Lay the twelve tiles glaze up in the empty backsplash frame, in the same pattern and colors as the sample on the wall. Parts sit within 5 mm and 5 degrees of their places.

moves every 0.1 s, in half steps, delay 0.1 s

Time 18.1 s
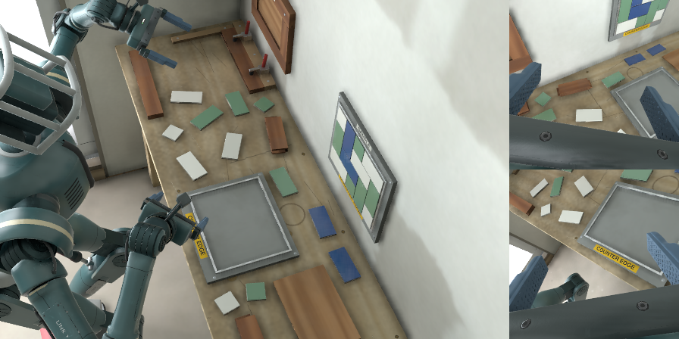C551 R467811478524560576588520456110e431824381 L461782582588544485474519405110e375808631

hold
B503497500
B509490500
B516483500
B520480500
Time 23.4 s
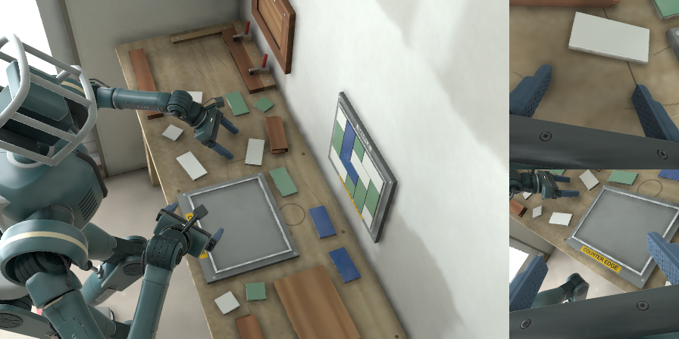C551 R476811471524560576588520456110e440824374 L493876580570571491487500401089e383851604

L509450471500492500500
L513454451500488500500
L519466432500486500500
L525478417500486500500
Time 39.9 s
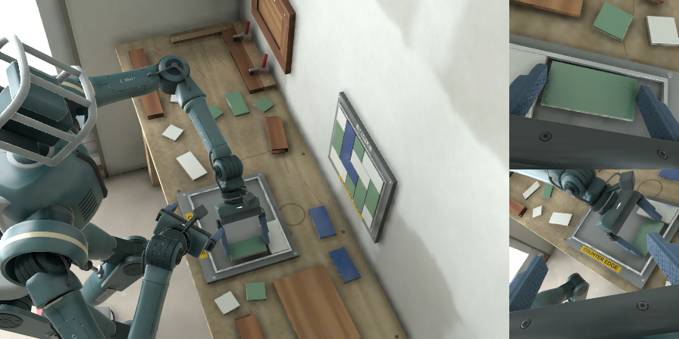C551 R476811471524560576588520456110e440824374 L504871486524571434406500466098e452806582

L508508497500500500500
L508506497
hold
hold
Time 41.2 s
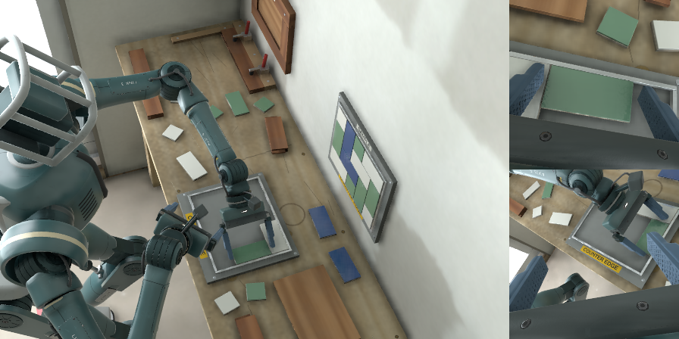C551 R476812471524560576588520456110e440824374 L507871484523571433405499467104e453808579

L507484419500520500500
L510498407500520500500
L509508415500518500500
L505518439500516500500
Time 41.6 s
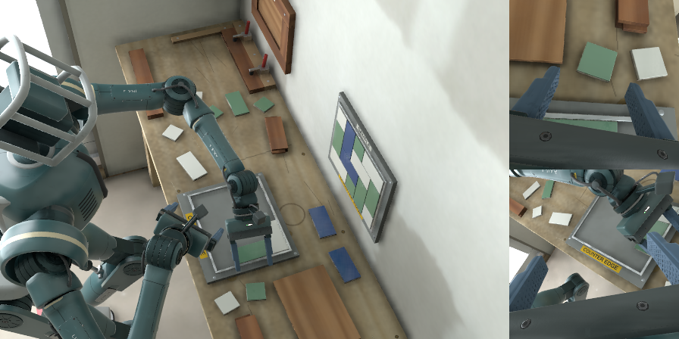C551 R476811471524560576588520456110e440824374 L508868468514571431402499480070e458811565

L503516467500510500500
hold
hold
hold
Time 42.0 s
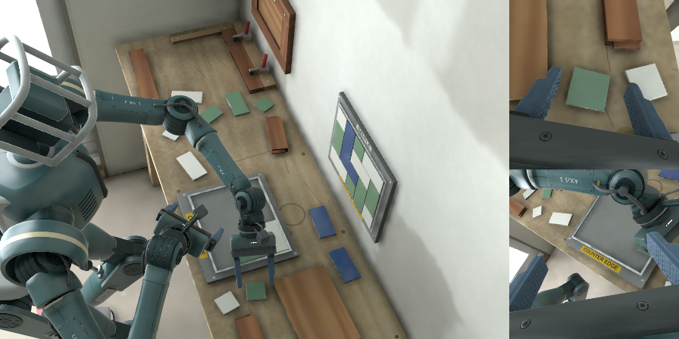C551 R476811471524560576588520456110e440824374 L509871459507571430401499488070e458816555

hold
L502506496500502500486
L503510493500504500500
L503516493500504500500
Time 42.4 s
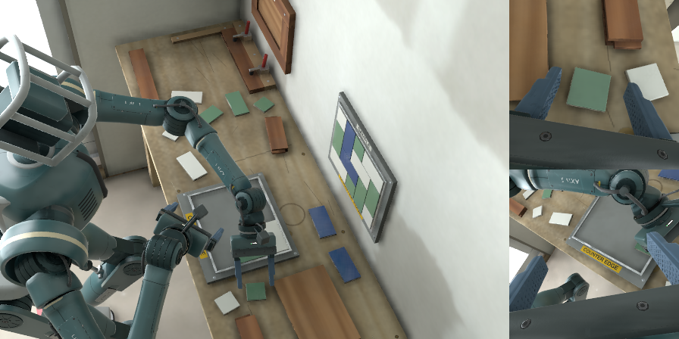C551 R476811471524560576588520456110e440824374 L509871459507571430401499489065e458816554

L503520493
L500522496
L501518498
L500512500501502498500
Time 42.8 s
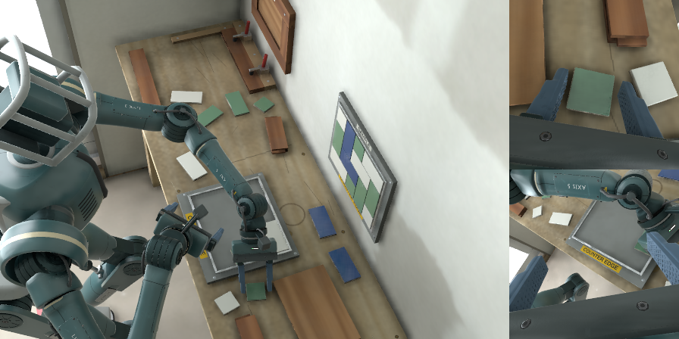C551 R476811471524560576588520456110e440824374 L509875458506571430400499490056e458819551

L500508500
L500504500500500500500
hold
L500500500500500500483
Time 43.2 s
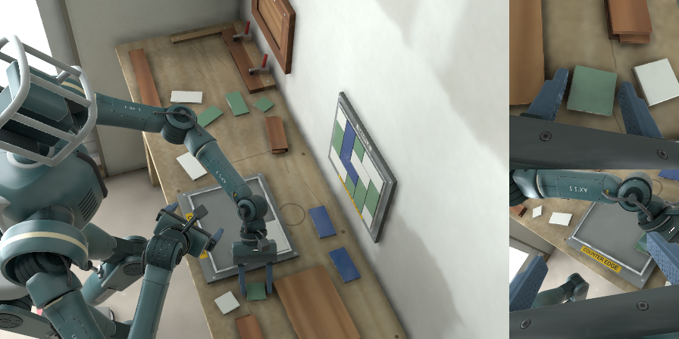C551 R476811471524560576588520456110e440824374 L510877458506571430400500491056e458820551

hold
hold
hold
L500496500
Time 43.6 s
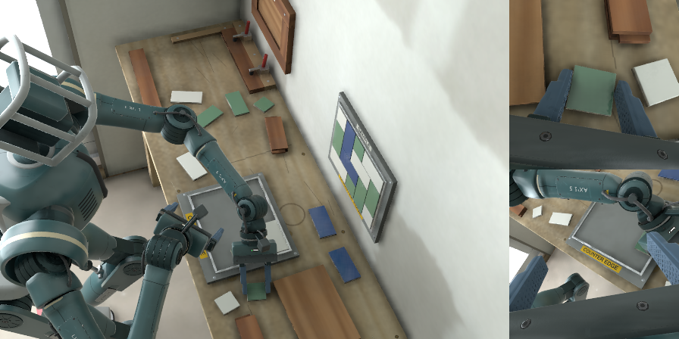C551 R476811471524560576588520456110e440824374 L510877458506571430400500491048e458820551

L500480504500498500500
L501462513
L501452530500494500500
L502454548500492500500e501460556
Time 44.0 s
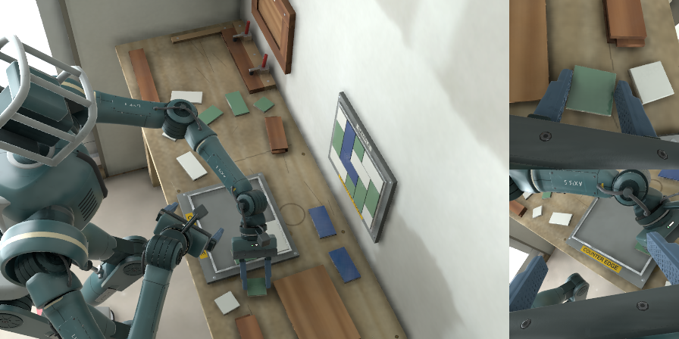C551 R476811471524560576588520456110e440824374 L510871460507571430401500490048e458817553

L503464568500490500500e493468571
L503478583499490502500e486478576
L504488592499492502500
L504494597500492500500
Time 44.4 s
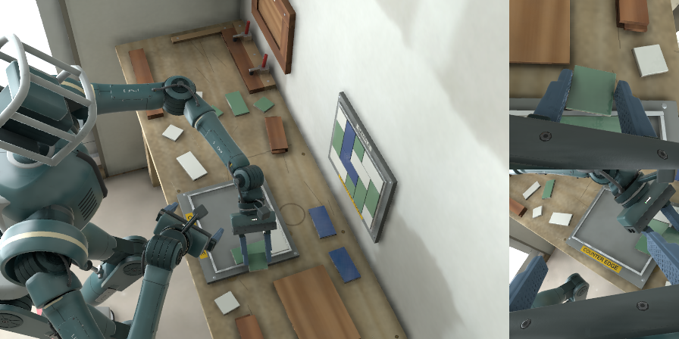C551 R476811471524560576588520456110e440824374 L510865475512571431402499482048e457810568

L503498598500490500500
L503500598500490500500
L505502599500492500500
L504506597500492500500
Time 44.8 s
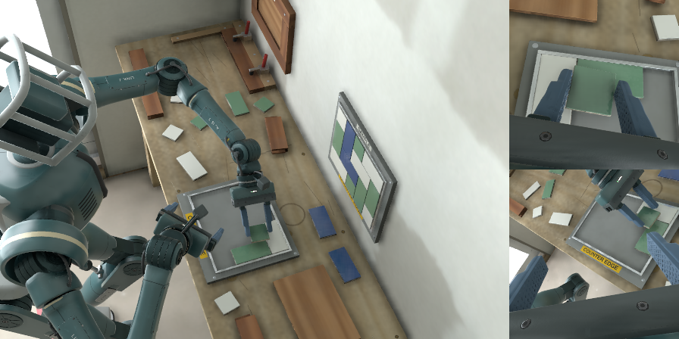C551 R476811471524560576588520456110e440824374 L511864497517571432403500475048e450809584

L504512586500490500500
L503516572500490500500
L502520548500492500500
L502520531500494500500
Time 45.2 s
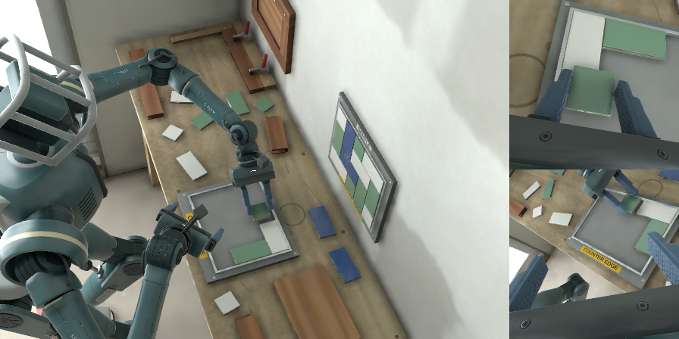C551 R476811471524560576588520456110e440824374 L512867514522571433405500469048e443811595

L501512513
L500506504
hold
L500500500
